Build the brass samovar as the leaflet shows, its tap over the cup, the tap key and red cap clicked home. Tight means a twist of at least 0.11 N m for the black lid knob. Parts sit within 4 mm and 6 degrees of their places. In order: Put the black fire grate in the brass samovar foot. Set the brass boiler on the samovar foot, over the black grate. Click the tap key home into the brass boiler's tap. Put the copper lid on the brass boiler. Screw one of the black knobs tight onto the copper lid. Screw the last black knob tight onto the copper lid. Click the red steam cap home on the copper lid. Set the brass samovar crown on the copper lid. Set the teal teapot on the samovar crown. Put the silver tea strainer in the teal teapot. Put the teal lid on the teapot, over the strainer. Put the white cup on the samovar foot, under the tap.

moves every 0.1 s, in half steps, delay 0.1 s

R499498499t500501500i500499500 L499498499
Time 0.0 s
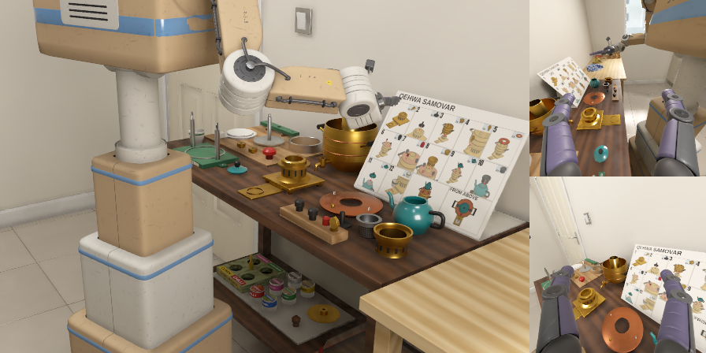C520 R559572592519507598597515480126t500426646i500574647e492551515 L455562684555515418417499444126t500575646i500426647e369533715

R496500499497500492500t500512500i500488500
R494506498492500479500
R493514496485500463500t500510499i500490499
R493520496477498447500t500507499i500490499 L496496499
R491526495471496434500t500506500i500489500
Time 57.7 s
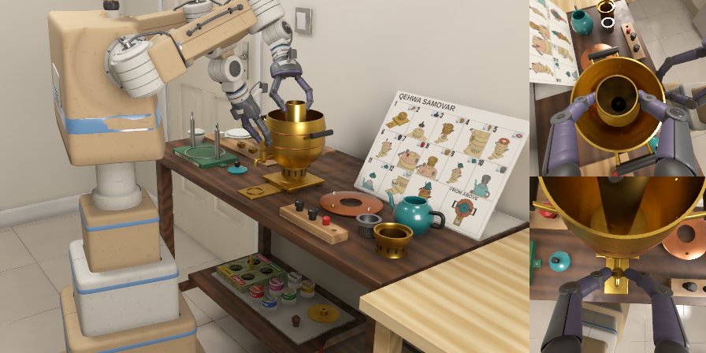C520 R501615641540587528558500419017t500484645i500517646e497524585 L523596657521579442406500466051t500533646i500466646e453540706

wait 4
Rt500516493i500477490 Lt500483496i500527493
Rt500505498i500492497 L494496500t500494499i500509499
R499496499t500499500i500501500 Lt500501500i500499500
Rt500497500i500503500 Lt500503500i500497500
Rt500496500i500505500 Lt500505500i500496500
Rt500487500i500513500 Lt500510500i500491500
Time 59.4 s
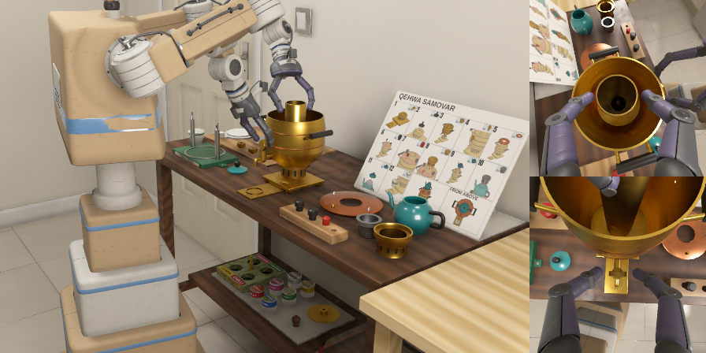C520 R501615641540588528558500419044t500470646i500530647e497524585 L523596658521579442406500466071t500544646i500456647e453540706

R497486497 L494486500
R494478498 L493480502
R493470496 L493470505
R493464493 L491466508
R499464483 L487464518
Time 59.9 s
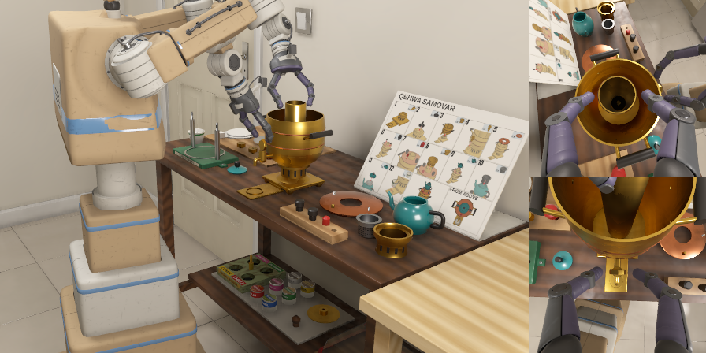C520 R500611640540587528558499419044t500470646i500530647e496521584 L523592658521579442406500466071t500544646i500456647e452538706

R506466473 L481466531
R516474458 L472472550
R525480445 L464478570
R528486442 L461484577e465486557
R527488449 L459486576e463486553
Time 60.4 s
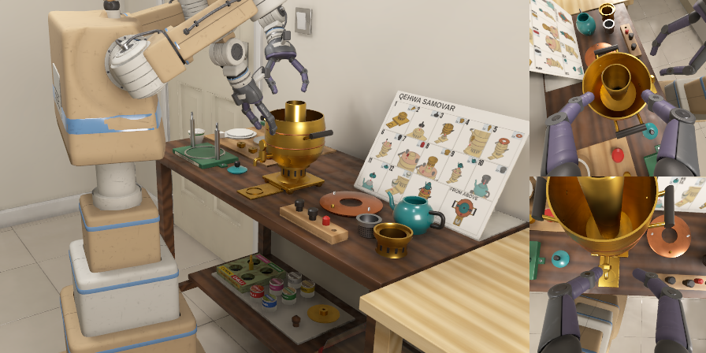C520 R504604630540587528558500419044t500470646i500530647e499516569 L517584671522579442406500465071t500544646i500456647e446533717

R520490459499500499500 L462486570e467484540
R514494467 L467490561e471482530
R507496480 L474490547
L479492532
L487496518
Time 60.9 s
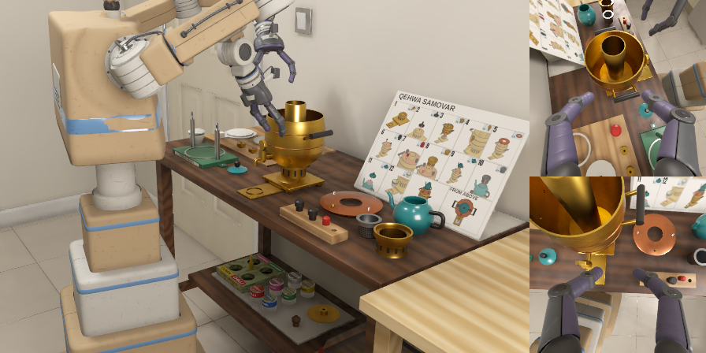C520 R508602622540587528558499419044t500470646i500530647e501516561 L510582688521579442406500466071t500544646i500456647e438529726

hold
hold
hold
hold
hold
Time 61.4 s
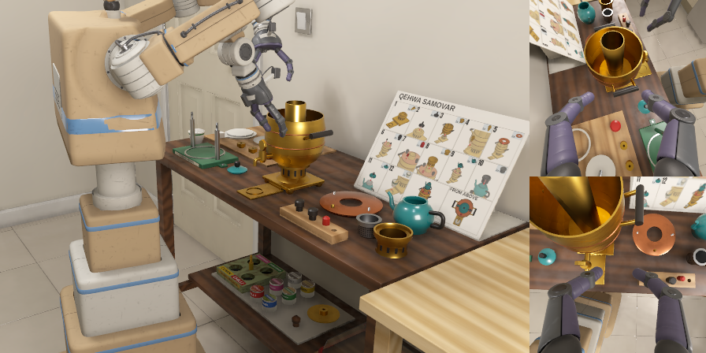C520 R508603622540587528558499419044t500470646i500530647e501516561 L509582689521579442406500466071t500544646i500456647e438529726

B501497498
B505489494
B511478488
L502498491 B516465481
B520455475
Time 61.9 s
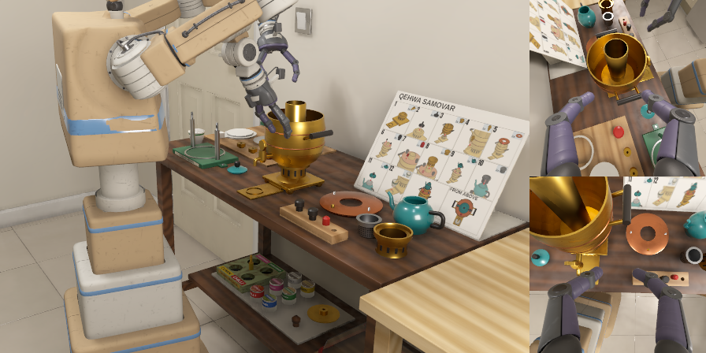C520 R515602613541587526556499417044t500470646i500530647e506516551 L518582680519578441405500469071t500544646i500456647e449529718

B523447470
B525442467
B526441467
B526440467
B525443468
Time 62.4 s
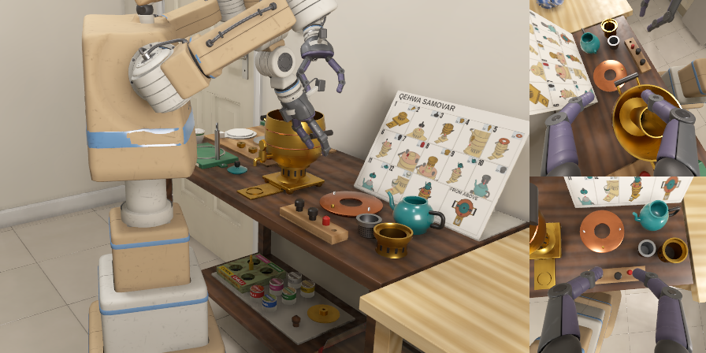C520 R537603577544587521546499411044t500470646i500530647e520516518 L548582643512579440402500480071t500544646i500456647e482529690

B522449471
B519457476
B514469483
B509482489
hold
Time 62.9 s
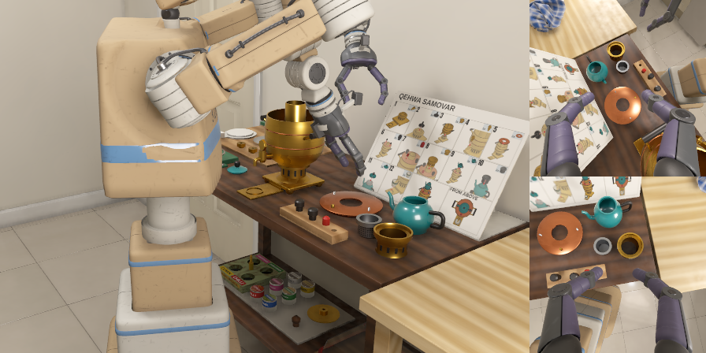C520 R549603551545587518539499408044t500470646i500530647e528515495 L565581616507579439401500487071t500544646i500456647e503529670

hold
hold
hold
hold
hold
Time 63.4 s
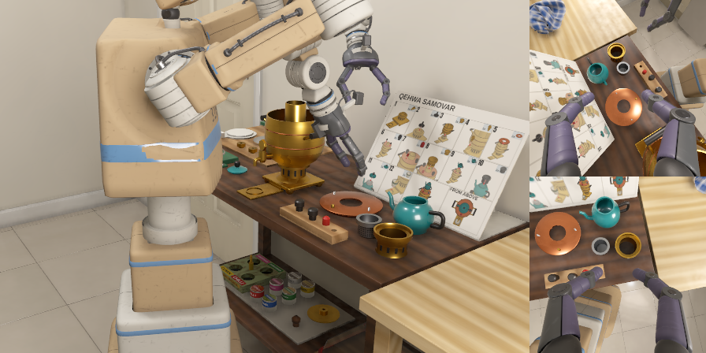C520 R549602552545587518539499408044t500470646i500530647e528516494 L565581617508579439401500488071t500544646i500456647e503529669

hold
hold
R501506511507510504500 L500508503502510491500t500492500i500508500
R504516522516522512500 L507520507507524483500t500488500i500512500
R508526534525536520500 L515532510511540472500t500489500i500512500
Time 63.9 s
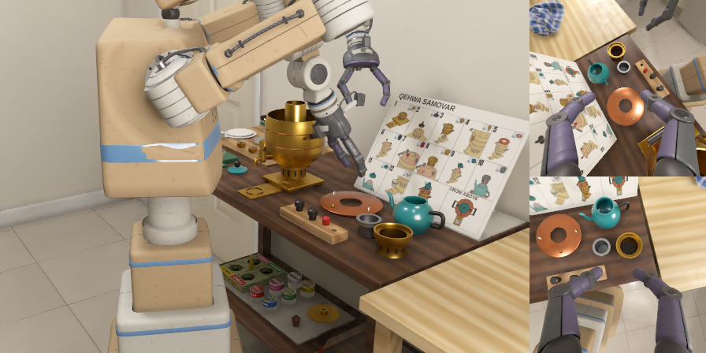C520 R549604554543588519532505405044t500470646i500530647e529518495 L566584618507580440400505495058t500537646i500462647e504529668

R510532543534548525500 L521540513513554464500t500496499i500506499
R511538550539558532500 L522546517516566455500t500489497i500516496
R513540554542564537500 L524550518517574451500t500496499i500506499
R512540553540566539500 L521550519517576451500t500490498i500513497
R513538552538570542500 L517550517517580454500t500504502i500494502
